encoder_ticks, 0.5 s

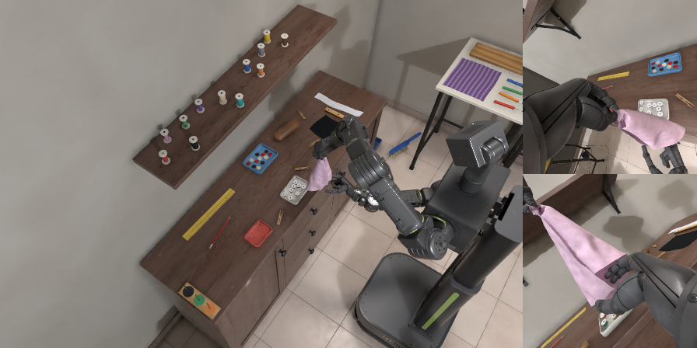R joints 3 3 -42 93 -90 -36 173, 522 33 352, 74 67 -4, 66 -73 17, 38, tips 13 14 105, 20 65 105, 5 65 105, -8 34 56, -18 33 50. L joints 133 2 -133 90 102 -70 114, 554 39 546, 0 0 -100, -77 -64 0, 0, tips 14 -38 102, 20 -47 104, 5 -45 103, -9 -36 47, -18 -35 43. Torso joints 770. Base. Camera 82 909 1903, 38 -41 -83, -80 -60 -7
2079,2085,1575,3100,1023,1635,4014,38,13,14,105,20,65,105,5,65,105,-8,34,56,-18,33,50,3559,2066,531,3077,3203,1247,3345,0,14,-38,102,20,-47,104,5,-45,103,-9,-36,47,-18,-35,43,770,0,0,2048

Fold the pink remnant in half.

2100,2083,1548,3083,1038,1610,4013,37,13,16,105,20,63,105,5,63,105,-9,34,56,-18,33,50,3559,2066,531,3077,3203,1247,3345,0,14,-45,99,19,-42,102,5,-43,102,-9,-36,47,-18,-35,43,770,0,0,2048
